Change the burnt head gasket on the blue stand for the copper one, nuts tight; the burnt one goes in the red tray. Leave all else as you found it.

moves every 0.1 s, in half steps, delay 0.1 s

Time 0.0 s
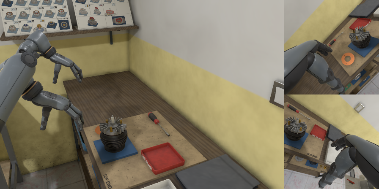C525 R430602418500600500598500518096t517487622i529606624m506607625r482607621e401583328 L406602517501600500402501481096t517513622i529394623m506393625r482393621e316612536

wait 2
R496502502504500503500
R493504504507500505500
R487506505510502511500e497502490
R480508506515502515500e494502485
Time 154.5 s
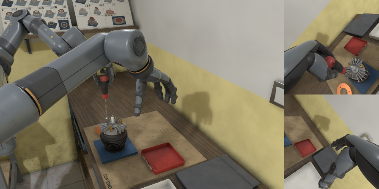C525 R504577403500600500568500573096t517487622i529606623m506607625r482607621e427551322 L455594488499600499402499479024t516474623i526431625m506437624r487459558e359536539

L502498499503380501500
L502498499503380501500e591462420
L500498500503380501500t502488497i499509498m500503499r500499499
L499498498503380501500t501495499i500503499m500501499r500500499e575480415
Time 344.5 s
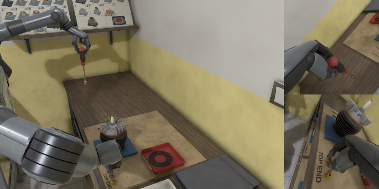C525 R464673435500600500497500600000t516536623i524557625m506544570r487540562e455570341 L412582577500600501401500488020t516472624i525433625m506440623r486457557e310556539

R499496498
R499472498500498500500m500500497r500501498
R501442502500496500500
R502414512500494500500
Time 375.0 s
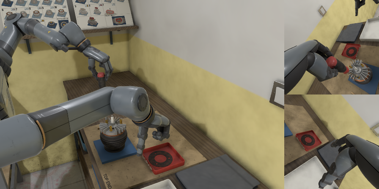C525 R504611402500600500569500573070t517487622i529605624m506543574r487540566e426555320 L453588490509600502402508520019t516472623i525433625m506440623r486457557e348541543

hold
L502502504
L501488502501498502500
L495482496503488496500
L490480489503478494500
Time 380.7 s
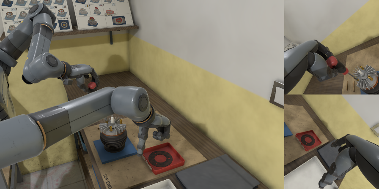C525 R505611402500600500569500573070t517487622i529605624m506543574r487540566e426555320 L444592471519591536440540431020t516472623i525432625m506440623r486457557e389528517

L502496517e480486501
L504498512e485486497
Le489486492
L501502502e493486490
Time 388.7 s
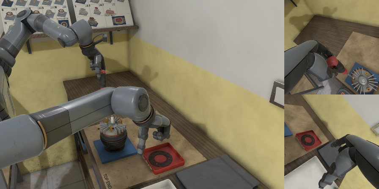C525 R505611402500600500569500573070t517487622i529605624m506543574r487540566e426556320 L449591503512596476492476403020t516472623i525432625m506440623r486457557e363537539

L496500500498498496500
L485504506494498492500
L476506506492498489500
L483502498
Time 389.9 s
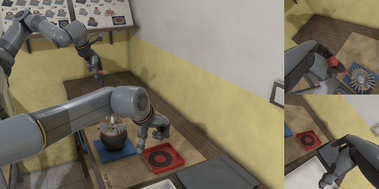C525 R504611403500600500569500573070t517487622i529605624m506543574r487540566e426556320 L446591500517596476493477403020t516472623i525432625m506440623r486457557e362536539

L527498443526484516500e587452420
L522504448529520512500e553458434
L515508460527546508500e526480464
L506510481514536504500
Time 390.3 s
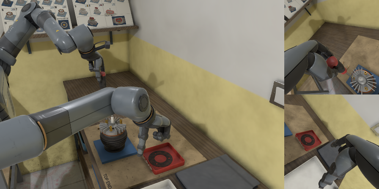C525 R505612402500600500569500573070t517487622i529605624m506543574r487540566e426556320 L451589489508600498495498400019t516472623i525433625m506440623r486457557e378528525

hold
hold
hold
hold
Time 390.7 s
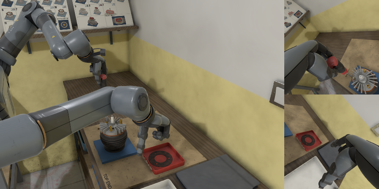C525 R505611403500600500569500573070t517487622i529605624m506543574r487540566e426556320 L452590487506600502480504402020t516472623i525433625m506440623r486457557e379527524

L499504498
L498510501
L498512501
L500512500
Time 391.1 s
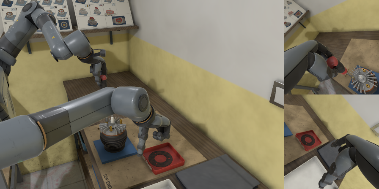C525 R505611402500600500569500573070t517487622i529605624m506543574r487540566e426556320 L452591487506600503480504402020t516472623i525433625m506440623r486457557e379528524

L500498500
L500498500
hold
hold
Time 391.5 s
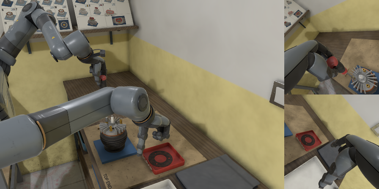C525 R505611402500600500569500573070t517487622i529605624m506543574r487540566e426556320 L452591487506600502480504402020t516472623i525433625m506440623r486457557e380528524

hold
hold
L500500500499548507500t502487497i499511497
L503498501496598514500t502488497i499510497
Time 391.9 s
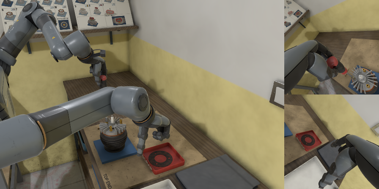C525 R505611402500600500569500573070t517487622i529605624m506543574r487540566e426556320 L452591487506600502480504402020t516472623i525433625m506440623r486457557e380528524

L500498504497616511500t502489498m500501500e418534568
L497500504499618503500i499509498m499500500
L496500500500620500500
L497500499498618501500t502490497m500499500e422542541
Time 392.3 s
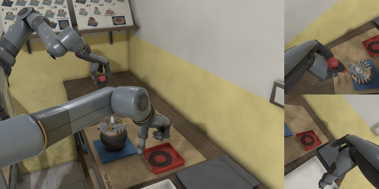C525 R505611403500600500569500573070t517487622i529605624m506543574r487540566e426556320 L452591487500600500416500445020t516473624i525433625m506440623r486457557e365535537

L501500497497610499500t501491498i500508498
L501500497497602499500t501493498i500507498m500499500
L499500498498596501500
L497500499498594501500t502492498i499509498e520540517
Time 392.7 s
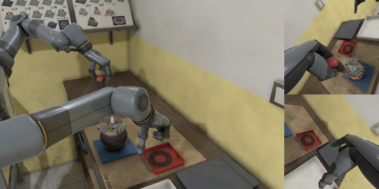C525 R505611402500600500569500573070t517487622i529605624m506543574r487540566e426556320 L452591487500600501403500524020t516473624i525432625m506439623r486457557e353543544

L499500498499596498500t502488497i499511498m500502500e542562521
L499500498500602500500t503486496i499511497m500503499
L496500497499610503500t502488497i499509498m500502499
L497500495498616501500t501496499i500503499m500500499
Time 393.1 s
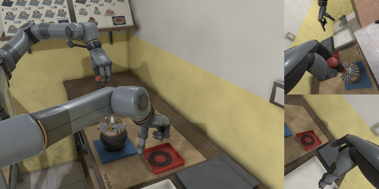C525 R505611403500600500569500573070t517487622i529605624m506543574r487540566e426556320 L452591488500600501443500582020t515473624i525433625m506439623r486457557e361553547

L496500493500612500500t501500500i500499500m500499500
L501508497500574500500t501501500i500498500m500498500
L506516503501522502500t501502500i500498500m500497500
L504514507503460501500t500502500i500497500m500497500e472490510
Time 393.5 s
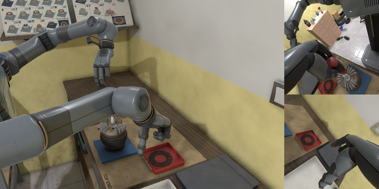C525 R505612402500600500569500572070t517487622i529605624m506543574r487540566e426556320 L453592487501600499513501599023t515474624i525431625m506438623r486457557e379560543

L501506506503412501500t500505500i500495500m500493501r500500501e427474525
L498500505502390499500t501507500i501494500m500490501r500501505
L498498501502386499500t501505500i500496500m500491501r500503507
L499498498502390499500r500502507e422452503
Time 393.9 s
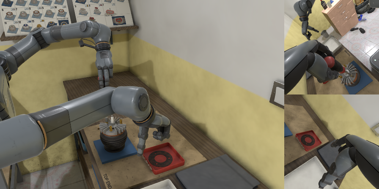C525 R505611403500600500569500573070t517487622i529605624m506543574r487540566e426556320 L454594488499600500463499593034t516479624i526426625m506431623r486457558e367557546

L501498497501398497500m500498501
L501498497501402497500r500500503
L499500498501402497500
L500500500501402497500e512476489
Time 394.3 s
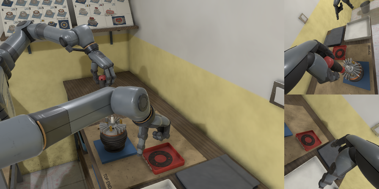C525 R505611402500600500569500573070t517487622i529605624m506543574r487540566e426556320 L454594488499600501408499540040t516482624i526425625m506425625r487459565e356549546

L500500500501396497500
L502498499502388499500t500496500i500504500m500504500
L503498496502384499500t500491500i499509500m500509500e584464458
L502498499502394499500t501498500i500501500m500501500
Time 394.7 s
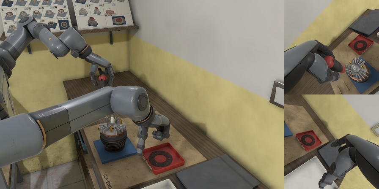C525 R504611403500600500569500573070t517487622i529605624m506543574r487540566e426556320 L453594488499600499407499464039t516481624i526425625m506426625r487459566e364544543

L500498500504438498500t501493499i500504499m500503499r500500499
L498498501503490501500t501488497i500506498m500504498r500500497
L496500502501550502500t501484496i499509498m500508497
L497500504498594501500m500506498r500500497e427526541
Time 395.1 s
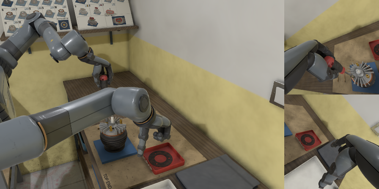C525 R505612402499600500569500573070t517487622i529605624m506543574r487540566e426556320 L454594487500600500433500426027t517475623i526430624m506432624r487459565e374540537

L497500504498612501500t502487497i499509498m500504499r500500497
L498500501499616498500
L499500498499608498500r500500497
L502500499499600498500e469512510
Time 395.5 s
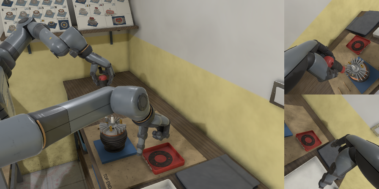C525 R504611403500600500569500573070t517487622i529605624m506543574r487540566e426556320 L453594488499600500400499492025t516474623i526430624m506434623r487459561e359546545

L502500499498598501500r500499497
L500498500498598501500e529546512
L500498500498600501500
L501500502498608501500r500499498
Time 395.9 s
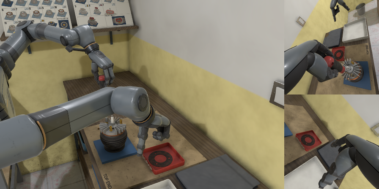C525 R505611402500600500569500573070t517487622i529605624m506543574r487540566e426556320 L453594488500600501421499561025t517474623i526430624m506434623r487459558e358552547

L502500499498614501500
L501498497498616501500
L501498497498600501500
L499498498498556501500
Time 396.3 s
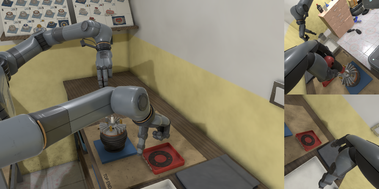C525 R505611403500600500569500573070t517487622i529605624m506543574r487540566e426556320 L454594488500600500491500600025t517474623i526430624m506434623r486458556e375561545

hold
Lt502488497m500503499
Lt502492498i499507499m500501500
hold
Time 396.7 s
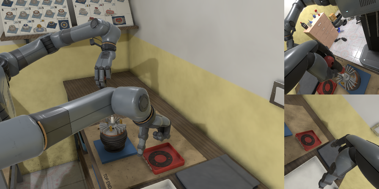C525 R505611402500600500569500573070t517487622i529605624m506543574r487540566e426556320 L454594488500600500516500599025t517474623i526430624m506434623r486458556e381563542

hold
L502498499
hold
hold
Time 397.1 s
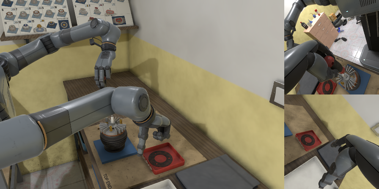C525 R505611402500600500569500573070t517487622i529605624m506543574r487540566e426556320 L454594488500600500516500599026t517474623i526429625m506434624r486458556e381563542

L498498501t501493499i499506499
L500498500502490499500t500497500i500503500m500501500
L500498500502452499500t500501500i500499500m500499500
L498500501503410501500e422474528
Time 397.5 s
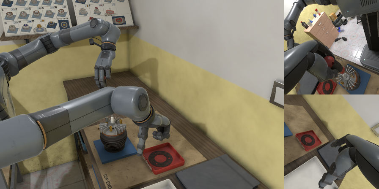C525 R505611402500600500569500573070t517487622i529605624m506543574r487540566e426556320 L454593488500600500513500599026t517474623i526429625m506434624r486458556e380563543

L496500502500390500500t500501500i500498500m500498500
L496498502499386498500t500502500i500498500m500497500
L497498499499390498500t500505500i500496500m500495500r500500501
L501500497499394498500m500494500r500501505e445462499
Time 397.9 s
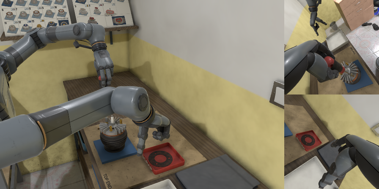C525 R504611403500600500569500573070t517487622i529605624m506543574r487540566e426556320 L454593488499600501443499582030t517476623i526427625m506432624r486458556e363557548

L503500496502398499500i500499500
L501500497502400499500t500502500m500497501r500501505
L500502500501396497500r500501505
L500500500501390497500r500501505
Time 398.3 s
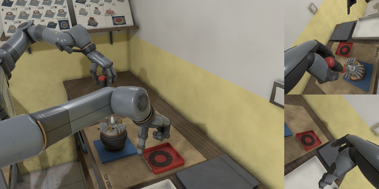C525 R505611402500600500569500573070t517487622i529605624m506543574r487540566e426556320 L454593488499600501402499519039t517481623i526425625m506426624r487459561e357551547

L500500500502386499500e572468469
L502500499502384499500
L502498499503384501500
L501500497503384501500e588456431
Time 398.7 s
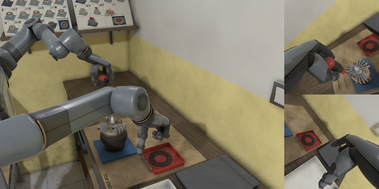C525 R505611403500600500569500573070t517487622i529605624m506543574r487540566e426556320 L454593488500600499420500440040t517481623i526425625m506425625r487460566e371545541

L499500498504384503500t500495501i499506500m500505500e567420408
L498500501504386503500t500490501m500511500e546398385
L497496499503406501500t500493500i499506500m500506500e526416396
L497494499502452499500t500494500i499507500m500506500
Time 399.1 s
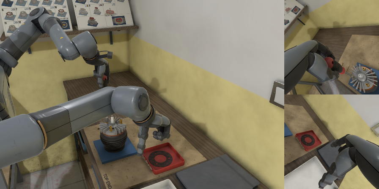C525 R505611403500600500569500573070t517487622i529605624m506543574r487540566e426556320 L454594488500600499493499400031t517477624i526429625m506430625r487460566e385531522

L499496503502510499500t501495498i500504499m500502499
L499500507500566500500t502489497i500506498m500504498r500500498e463498533
L498500505498600501500t502486496i500506498m500504498r500500497
L496498502500614500500t501486496i499507498m500505498
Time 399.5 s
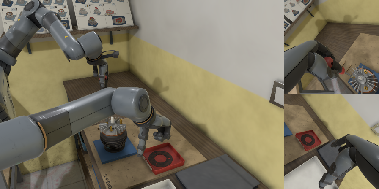C525 R505611402499600500569500573070t517487622i529605624m506543574r487540566e426556320 L454594488500600500493500400026t517475624i526431625m506433625r487460566e383526519

L496498497500618500500t501485496i499509498m500506498r500500497e416530576
L498498496500618500500t501485496r500500497
L500500500497616499500e413544562
L500500500497616499500r500500497
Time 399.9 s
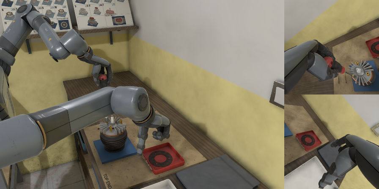C525 R505611402500600500569500573070t517487622i529605624m506543574r487540566e426556320 L454594488499600501420500439025t517474623i526431625m506433624r487460562e367532534

L498498501497612499500
L498498501499602498500
L501498502499594498500r500499498
L502498499498592501500e508534516
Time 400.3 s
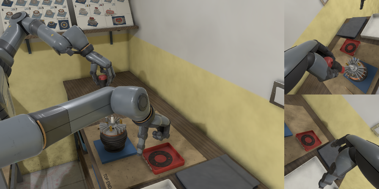C525 R505611403500600500569500573070t517487622i529605624m506543574r487540566e426556320 L453594488500600501401500516025t517474623i526431625m506434624r487460559e354540542

L502498499498594501500e534558523
L500500500498600501500r500499499e556570520
L499500503498608501500
L500498500498614501500t500492498i500505499m500503499
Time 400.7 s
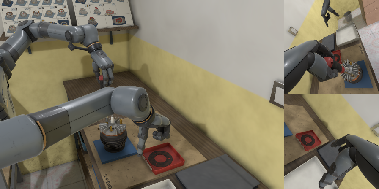C525 R505611402500600500569500573070t517487622i529605624m506543574r487540566e426556320 L454594488500600501436500576025t517474623i526431625m506434624r487458557e360551546

L501498497499616503500t500499500i500501500m500501500r500501500
L501498497501594502500t500501500i500499500m500499500r500501501e584522471
L499498498500550500500t500501500i500498500m500498500
L497498499501492502500t500501500i500498500m500497500
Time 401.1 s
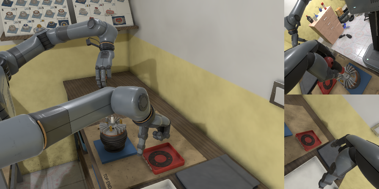C525 R505611402500600500569500573070t517487622i529605624m506543574r487540566e426556320 L454594488501600500509500600027t517476624i526430625m506433625r487459557e378559543

L496500502501434502500t500502500i500497500m500497500
L496500505502398499500t500505500i500495500m500493500r500501503e412470526
L496500502502386499500t500505500i500497500m500495500r500501505
L499498498500388500500r500501506e415456506
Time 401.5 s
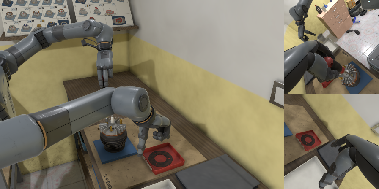C525 R505611402500600500569500573070t517487622i529605624m506543574r487540566e426556320 L454594488500600501473499596034t517478624i526426625m506428625r487459558e370556545

L500498496499394498500m500499500r500500505
L501500497499402498500r500500504
L499500498499404498500e477472492
L498500501501402497500
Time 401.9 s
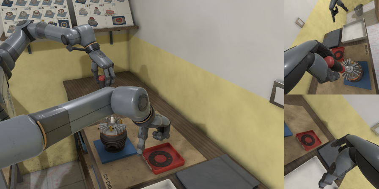C525 R505611402500600500569500573070t517487622i529605624m506543574r487540566e426556320 L454594488499600501413499549040t517481624i526425625m506425625r487460565e356548546

L500500500502398499500
L501500497502392499500
L504500498502386499500e573464464
L504500498502384499500
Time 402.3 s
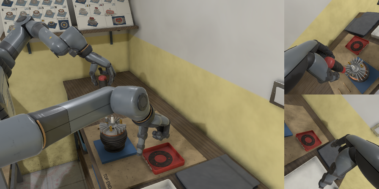C525 R504611403500600500569500573070t517487622i529605624m506543574r487540566e426556320 L453594488499600500403499475040t517481624i526425625m506425625r487460566e361543543

L500500500503384501500e589450433
L500498500503384501500t500499500i500502500m500501500
L497498499503384501500t500493500i499506500m500506500e577454414
L497502499504386503500t500489500i499506500m500511500e557436393
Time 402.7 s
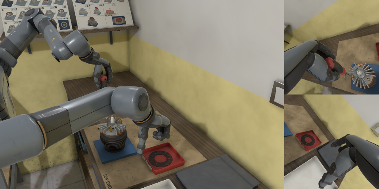C525 R505611402500600500569500573070t517487622i529605624m506543574r487540566e426556320 L454593488501600499457499410040t517481624i526425625m506425625r487460566e378534530

L499498498503414501500t500495500i499507500m500505500e535446412
Lt500501500i500502500m500505500
L498498501501522502500t501495499i500506499m500501499
L497500506500574500500t502487497i499507498m500504498r500500497
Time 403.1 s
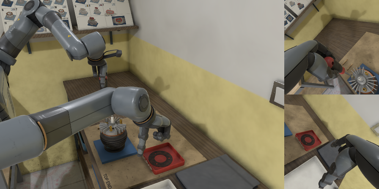C525 R505611402500600500569500573070t517487622i529605624m506543574r487540566e426556320 L454594487501600500515500401028t516477624i526430626m506433625r487460566e386525514

L497500506498604501500t502485496i499507498m500504498e432508565
L496498502498616501500t502485496i499508498m500505498r500500497
L499498498500618500500i499509497r500500497
L501498497499616498500r500500497e413542571
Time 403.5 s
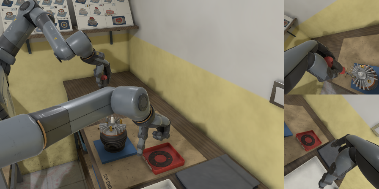C525 R505611403500600500569500573070t517487622i529605624m506543574r487540566e426556320 L454594488499600500450500414025t517474623i526431625m506434624r487460563e374527527

L500498500497614499500r500500497
L498498501498614501500i499509498r500500497
L498498501499608498500e443534530
L500498500499598498500
